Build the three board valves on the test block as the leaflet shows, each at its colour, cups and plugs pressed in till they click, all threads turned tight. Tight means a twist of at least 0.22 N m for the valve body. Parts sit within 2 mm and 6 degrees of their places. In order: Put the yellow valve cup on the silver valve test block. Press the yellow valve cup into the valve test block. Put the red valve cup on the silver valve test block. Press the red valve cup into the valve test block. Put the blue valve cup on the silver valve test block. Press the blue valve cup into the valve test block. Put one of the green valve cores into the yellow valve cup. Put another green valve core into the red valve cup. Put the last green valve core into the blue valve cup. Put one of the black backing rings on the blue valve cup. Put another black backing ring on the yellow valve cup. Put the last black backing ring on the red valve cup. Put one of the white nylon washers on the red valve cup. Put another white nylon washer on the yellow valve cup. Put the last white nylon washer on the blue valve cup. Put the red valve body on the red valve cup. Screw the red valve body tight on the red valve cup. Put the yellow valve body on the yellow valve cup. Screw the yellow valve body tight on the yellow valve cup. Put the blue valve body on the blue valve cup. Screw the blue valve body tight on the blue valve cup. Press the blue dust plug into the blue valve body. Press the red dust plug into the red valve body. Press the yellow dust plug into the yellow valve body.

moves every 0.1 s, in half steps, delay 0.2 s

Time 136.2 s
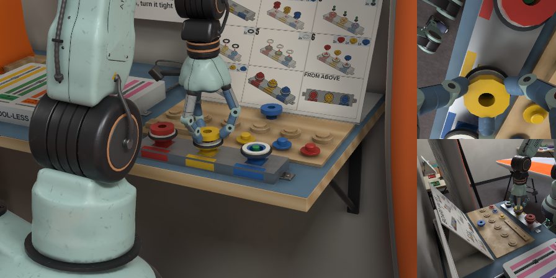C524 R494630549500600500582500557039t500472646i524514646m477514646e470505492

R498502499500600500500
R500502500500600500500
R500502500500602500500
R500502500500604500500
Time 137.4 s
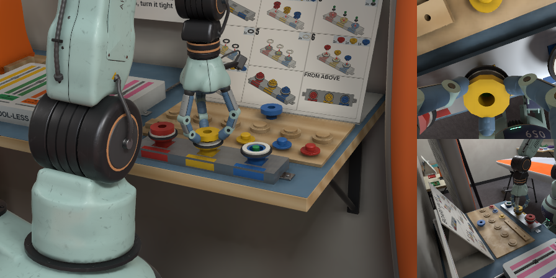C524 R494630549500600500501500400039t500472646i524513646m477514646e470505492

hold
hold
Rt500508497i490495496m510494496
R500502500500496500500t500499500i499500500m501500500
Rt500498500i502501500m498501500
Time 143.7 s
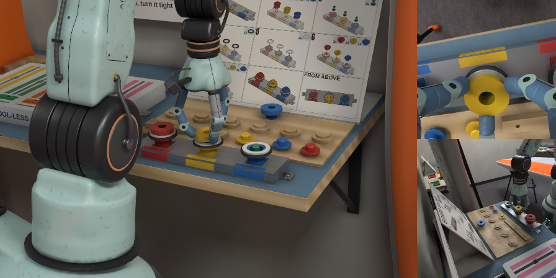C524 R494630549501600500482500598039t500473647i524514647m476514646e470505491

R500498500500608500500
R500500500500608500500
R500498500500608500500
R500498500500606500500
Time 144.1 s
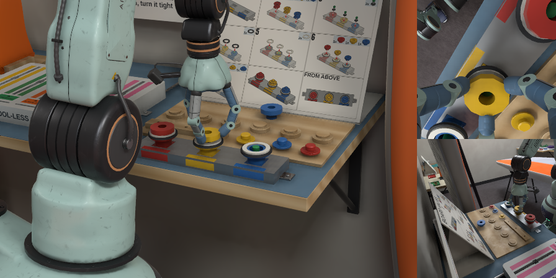C524 R494630549500600500559500581039t500473647i524514647m476514646e470505491

R500500500500608500500
R500498500500608500500
R500498500500606500500
R500500500500606500500i479487490
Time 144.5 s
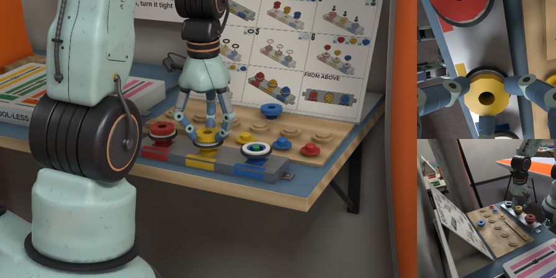C524 R494630549500600500600500504039t500473647i524514647m476514646e470505492

R500498500500606500500
R500498500500608500500
R500500500500608500500
R500498500500606500500
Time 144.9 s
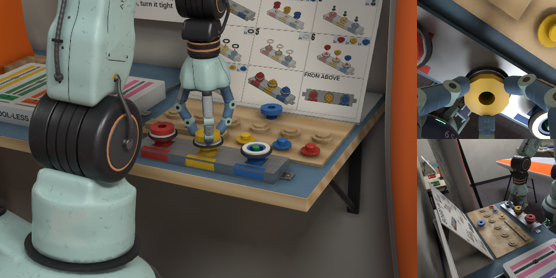C524 R494630549500600500579500438039t500473647i524514647m476514646e470505492

R500498500500606500500
R500500500500606500500
R500498500498600499500
R500498500498562499500
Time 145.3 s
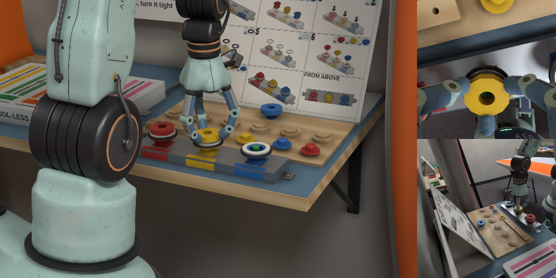C524 R494630549500600500502500400039t500473647i524514647m476514646e470505492

R500500500500524500500
Rt500515494i482488491m517489492
Rt500513496i485490494m513490494
Rt500510497i489493496m510493496
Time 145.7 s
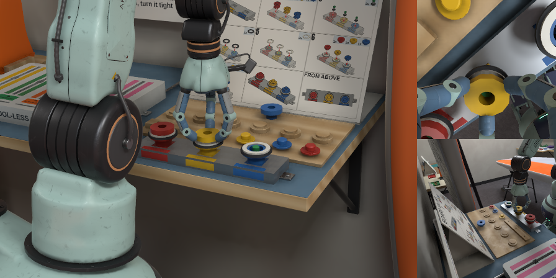C524 R494630549500600500483500401039t500473647i524514647m476514646e470505492

Rt500503499i496497499m504497499
R500498500500498500500t500499500i501500500m499501500
R500500500500496500500t500497500i502502500m498502500
R500500500500492500500t500496500i504502500m496502500
R500500500500474500500t500493499i506504499m494503499
R500500500500452500500i505503500m495502500
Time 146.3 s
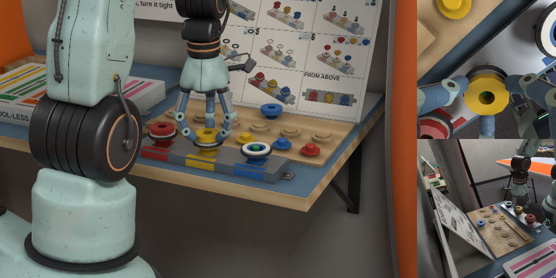C524 R494630549500600500485500401044t500470647i526515647m474515647e470505492

R500500500500426500500t500497500i503502500
R500500500500406500500
R500500500500396500500
R500500500500392500500
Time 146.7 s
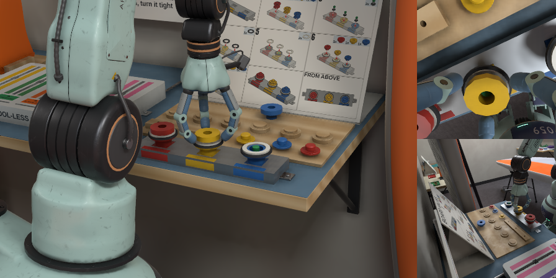C524 R494630549500600500537500407056t500464647i531518647m469518647e470505492

R500500500500394500500
R500500500500396500500
R500500500500394500500
R500500500500394500500
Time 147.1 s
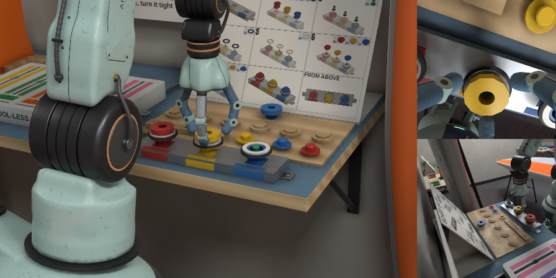C524 R494630549500600500588500453056t500464647i531518647m469518647e470505492

R500500500500392500500
R500500500500394500500
R500500500500392500500
R500500500500392500500
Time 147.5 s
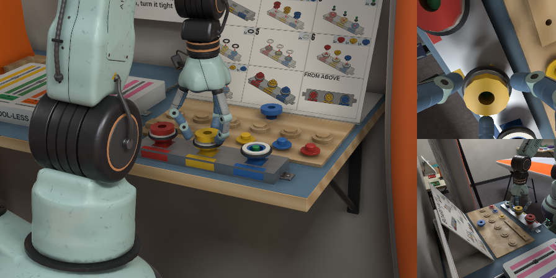C524 R494630549500600500596500529056t500464647i531518647m469518647e470505492

R500500500500394500500
R500500500499394502500
R500500500499394502500
R500500500500394500500
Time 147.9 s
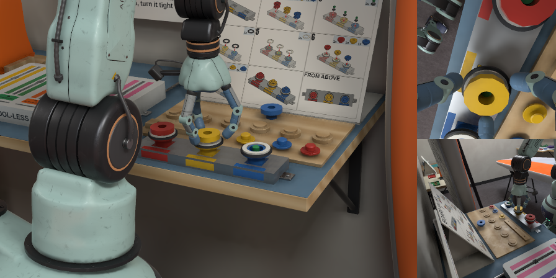C524 R494630549500600500545500589056t500464647i531518647m469518647e470505492

R500500500500394500500
R500500500500396500500
R500500500500394500500
R500500500500394500500
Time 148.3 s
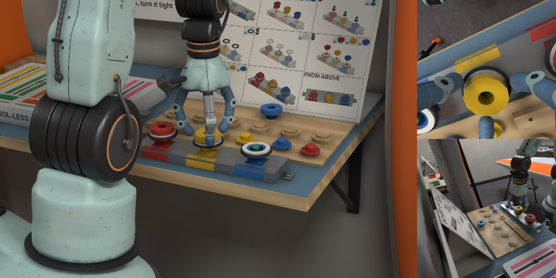C524 R494630549500600500469500595056t500464647i531518647m469518647e470505492

R500500500500394500500
R500500500500394500500
R500500500500394500500
R500500500500394500500
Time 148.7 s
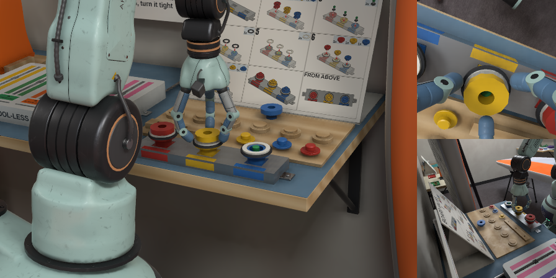C524 R494630549500600500410500544056t500464647i531518647m469518647e470505492

R500500500500396500500
R500500500502394501500
R500500500502394501500
R501500498500402500500
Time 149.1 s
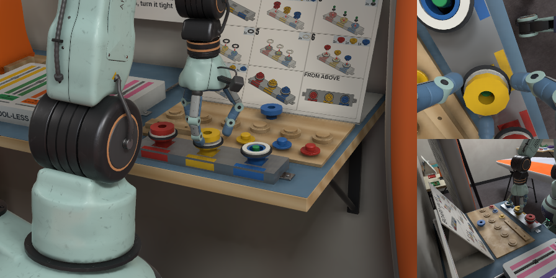C524 R494630549500600500406500466056t500464647i531518647m469518647e470505492

R500500500500438500500
R500500500
hold
hold
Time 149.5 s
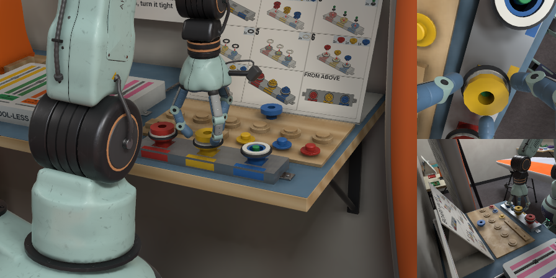C524 R494630549500600500439500421056t500464647i531518647m469518647e470505492

Rt500506500i495497500m505498500
R500500500501502498500
R500500500501504498500t500506500i495497500m505498500
R500500500500504500500t500506500i495497500m504497500
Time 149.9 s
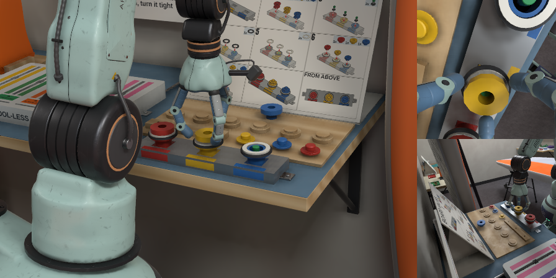C524 R494630549500600500438500421047t500469647i527516647m473516647e470505491

Rt500506500i495497500m504497500
R500500500500506500500t500500499i495497500m504497500
R498500499500522500500t500507497i492495497m507495497
R500500500500542500500t500513495i485491493m515491493
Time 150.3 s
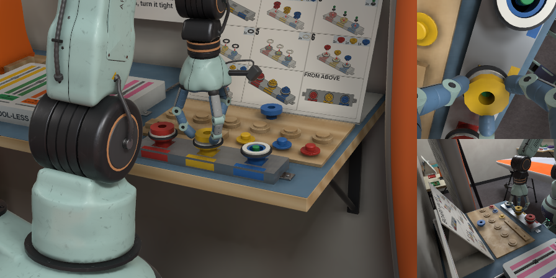C524 R494630549500600500434500425042t500471647i525514648m475515647e470505491

R500500500500570500500t500519493i478489489m520488490
R500500500500594500500i479489489
R500500500500604500500
R500500500500606500500
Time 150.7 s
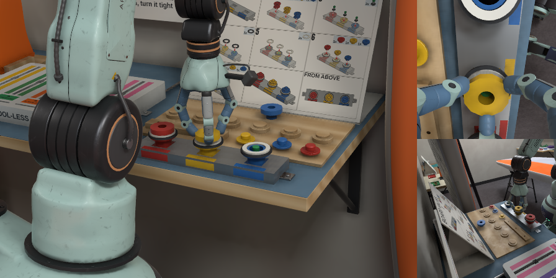C524 R494630549500600500407500463039t500473647i524513647m476514646e470505491

R500500500500608500500
R500500500499606502500
R500500500499606502500
R500500500500608500500
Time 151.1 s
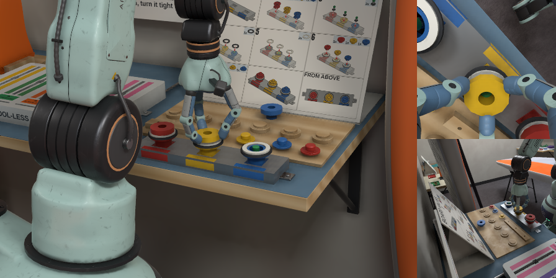C524 R494630549500600500408500540039t500473647i524513647m476514646e470505492

R500500500500608500500
R500500500500606500500
R500500500500606500500
R500498500500606500500
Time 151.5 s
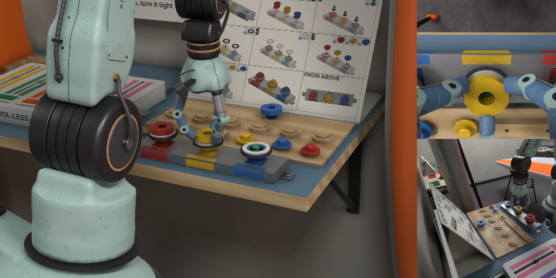C524 R494630549500600500466500594039t500473647i524514647m476515646e470505492

R500500500500606500500
R500500500500608500500
R500498500500608500500m519487490
R500500500500606500500
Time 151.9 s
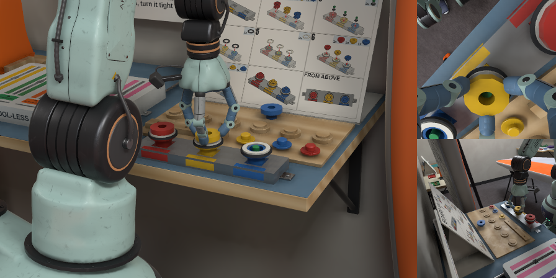C524 R494630549500600500543500590039t500473647i524514647m476515646e470505492

R500500500502608501500
R500498500502606501500
R500500500500606500500
R500500500500608500500
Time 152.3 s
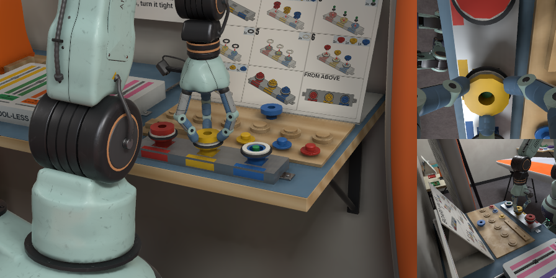C524 R494630549500600500597500523039t500473647i524514647m476514646e470505492

R500498500500606500500
R500500500500608500500
R500500500500606500500
R500498500500606500500
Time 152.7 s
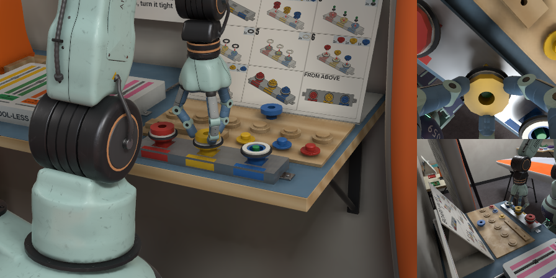C524 R494630549500600500589500454039t500473647i524514646m476514646e470505492

R500500500500608500500
R500500500500606500500
R500498500500606500500
R500498500498600499500
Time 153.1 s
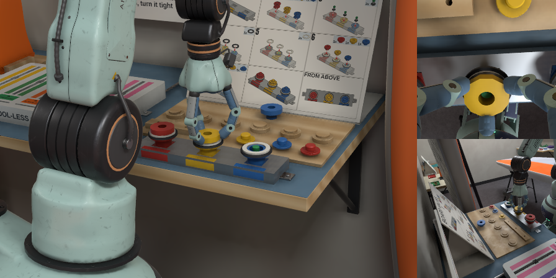C524 R494630549500600500530500405039t500473647i524514646m476514646e471505492

R498500499498562499500
R498500499500524500500
R500498500
hold
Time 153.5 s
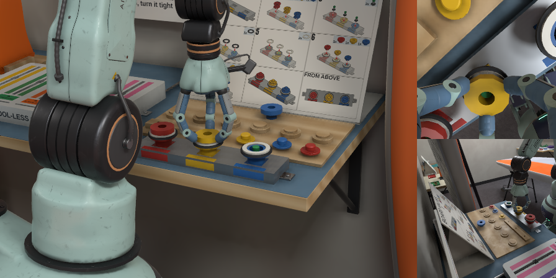C524 R494630549500600500482500402039t500473647i524513647m476514646e470505492

hold
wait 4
R498498499500498500500t500509497i489494496m510493496
Rt500499500i499500500m501500500
R500498500500496500500t500498500i502501500m498501500
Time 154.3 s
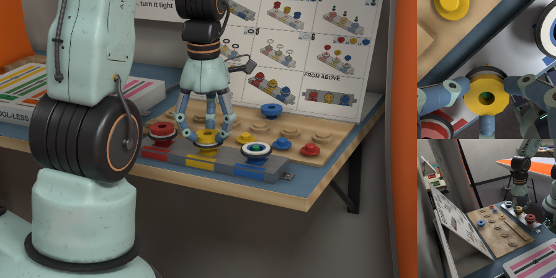C524 R494630549500600500483500401040t500472647i524514647m476514646e470505492

R500498500500492500500t500496500i503502500m497502500
R500498500500476500500t500493500i506503500m494504500
R500500500500452500500i506503500m494503500
R500500500500424500500i504502500m496502500
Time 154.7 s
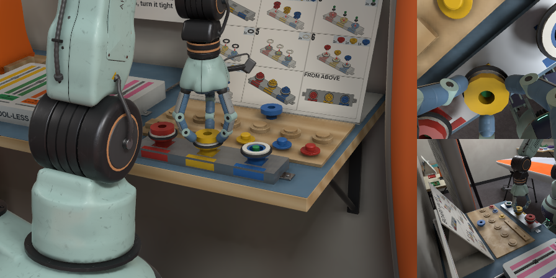C524 R494630549500600500492500400048t500468647i527516647m473516647e470505492

R500500500500406500500t500499500m499500500
R500500500500396500500
R500500500500394500500
R500500500500392500500
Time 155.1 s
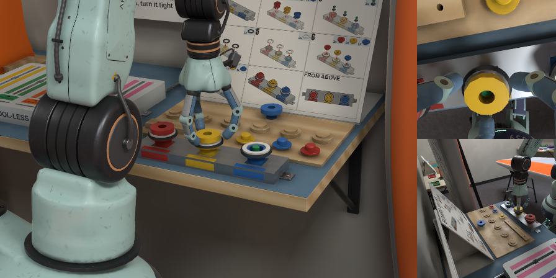C524 R494630549500600500562500421056t500464647i531518647m469518647e470505492

R500500500500392500500
R500500500500394500500
R500500500500396500500
R500500500500394500500
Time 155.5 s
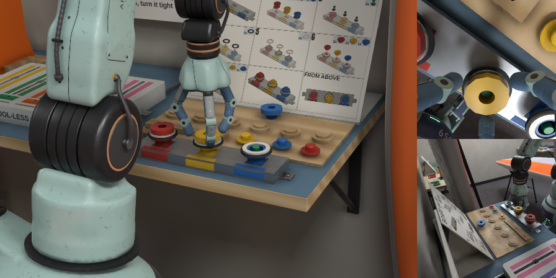C524 R494630549500600500598500480056t500464647i531518647m469518647e470505492

R500500500500392500500
R500500500500394500500
R500500500500394500500
R500500500500394500500
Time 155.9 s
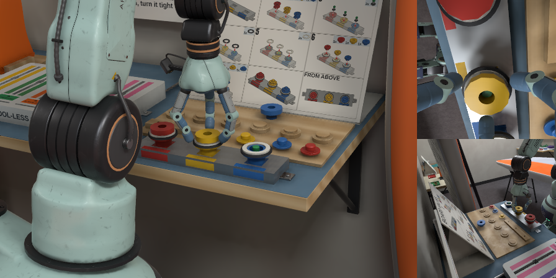C524 R494630549500600500577500564056t500464647i531518647m469518647e470505492

R500500500500392500500
R500500500500396500500
R500500500500394500500
R500500500500392500500
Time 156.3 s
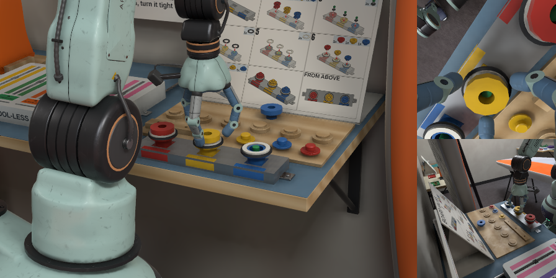C524 R494630549500600500519500598056t500464647i531518647m469518647e470505491

R500500500500394500500
R500500500500392500500
R500500500500394500500
R500500500500392500500
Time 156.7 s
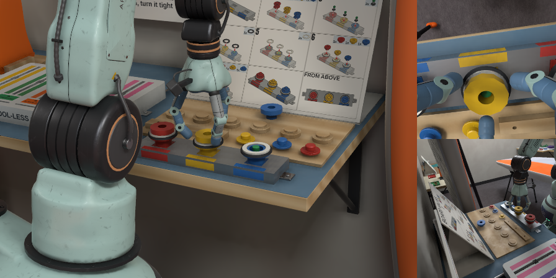C524 R494630549500600500443500582056t500464647i531518647m469518647e470505491

R500500500500394500500
R500500500501394498500
R500500500501394498500
R500500500500396500500
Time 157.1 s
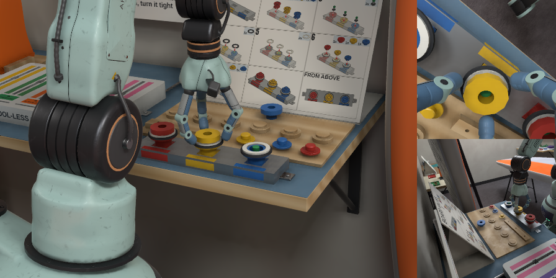C524 R494630549500600500401500515056t500464647i531518647m469518647e470505492

R500500500500394500500
R500500500500394500500
R500500500500400500500
R500500500500438500500
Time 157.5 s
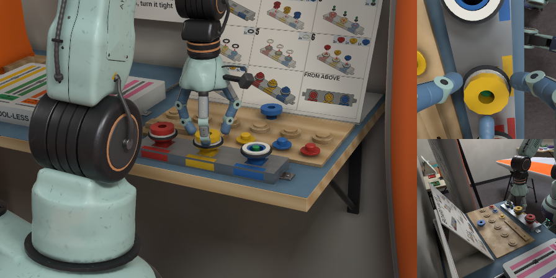C524 R494630549500600500419500441056t500464647i531518647m469518647e470505492

R500500500500478500500
hold
hold
hold
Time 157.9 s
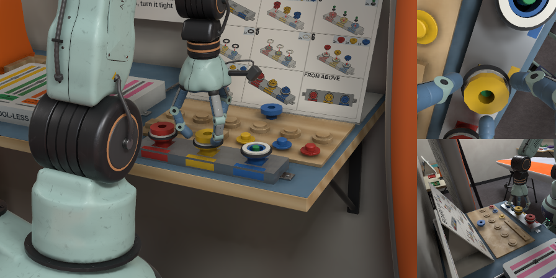C524 R494630549500600500439500421056t500464647i531518647m469518647e470505492

hold
R500502500
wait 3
Rt500506500i495497500m505497500
R500500500500502500500
R500500500500504500500t500506500i495497500
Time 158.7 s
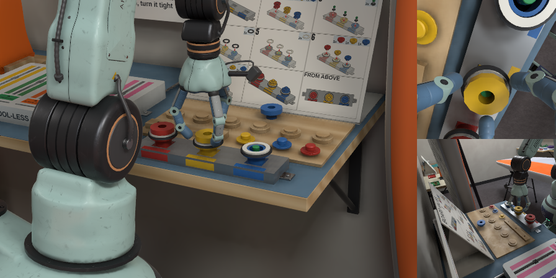C524 R494630549500600500438500421056t500464647i531518647m469518647e470505492

Rt500506500i495497500m505497500
R500500500500502500500t500506500i495497500m505497500
R500500500500506500500t500501500i499500500
R500500500500522500500t500505498i494497498m505497498
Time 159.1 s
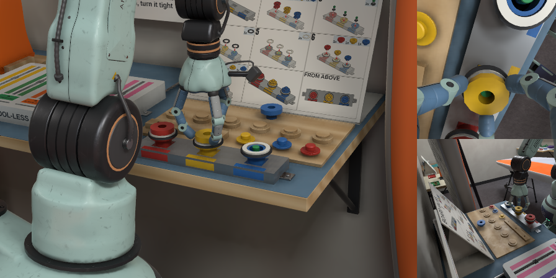C524 R494630549500600500437500422043t500471647i526515647m475515647e470505492

R500502500500542500500t500512495i486492493m513492494
R501502498500570500500t500518493i478488490m519488490
R501500498500592500500t500518493i478488489m520488490
R500500500500602500500
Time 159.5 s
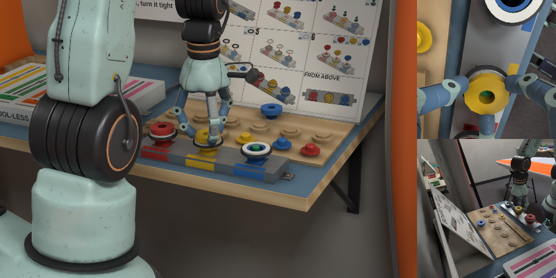C524 R494630549500600500421500439040t500472647i525514647m477514647e471505492

R500500500500606500500m520488490
R500500500500606500500t500517493
R500500500500604500500
R500500500499604502500
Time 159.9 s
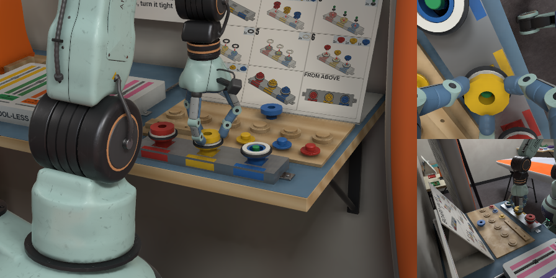C524 R494630549500600501401500510039t500473647i524514646m477514646e470505492

R500500500499604502500
R498500499500606500500
R498500499500604500500
R500500500499604502500
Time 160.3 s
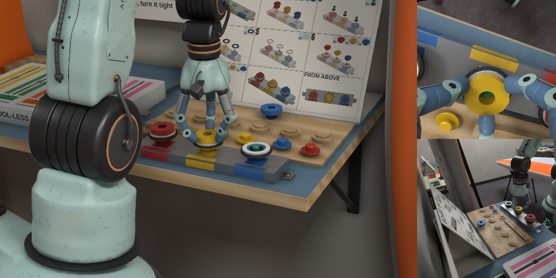C524 R494630549500600500437500578039t500473647i524514646m477514646e470505492

R500500500499606502500
R500500500500606500500
R500498500500604500500
R500500500500604500500
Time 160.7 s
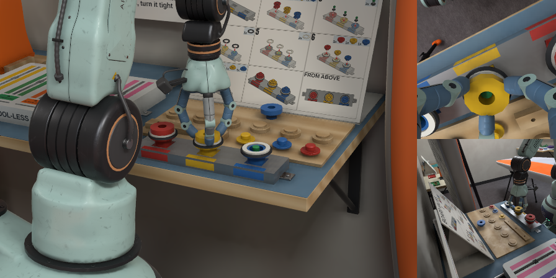C524 R494630549500600500510500599039t500473647i524514646m477514646e471505492

R500500500500604500500
R500498500500604500500
R500500500500604500500
R500500500500606500500
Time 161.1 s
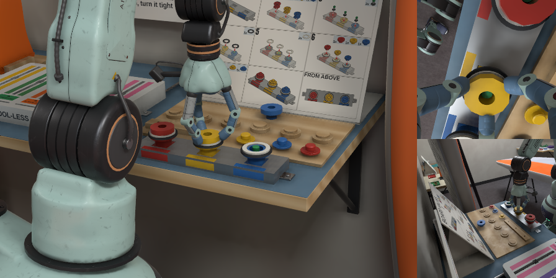C524 R494631549500600500577500564039t500473647i524514646m477514646e471505492

R500500500500606500500
R500500500500604500500
R500498500500604500500m519486490
R499500502500594500500
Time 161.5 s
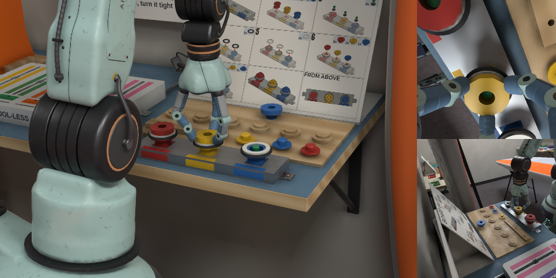C524 R494631549500600500600500491039t500473647i525512646m478515646e471505492

R501500503500580500500i476492490m516484490
R502498501500564500500i475494490m515481490
R502500501501552498500i474496490m513479490
R502500501501530498500i473498490m512477490
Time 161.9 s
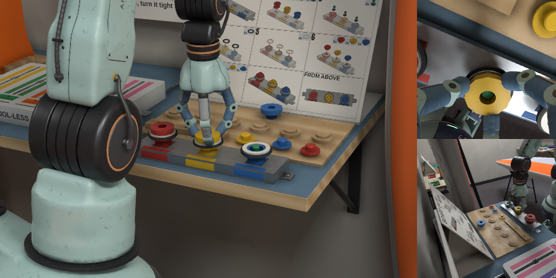C524 R494631549500600500574500433040t500473647i527509646m480518646e471505492

R498498499500512500500i474502491m512474490
hold
Ri474504491m512472489
R499498497500504500500
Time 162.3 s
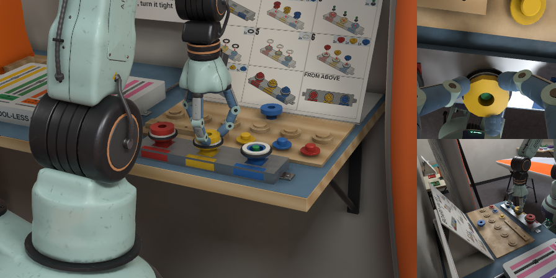C524 R495631549500600500562500421039t500473647i525507646m480520646e471505492

R499500497500516500500i474506491m511471489
R496500498500530500500
R496498498500536500500
R496500498500536500500
